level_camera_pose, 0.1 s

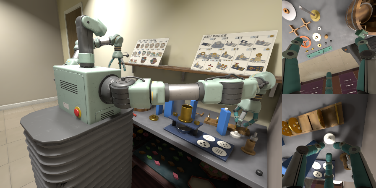R 548 323 619, -2 99 16, 16 16 -97, 28, tips 0 -22 147, 19 11 146, -19 11 146. L -200 118 1158, 0 100 0, 80 0 -60, 142, tips 0 82 147, 71 -41 147, -71 -41 147. Base. Camera 1213, 1 28 96, 100 -4 0
R637581405498599516516516403028t500500500i500500500m500500500 L450529540500600500580500440142t500500500i500500500m500500500 B500500500

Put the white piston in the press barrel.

R637588406499599516516516403029 L450530540
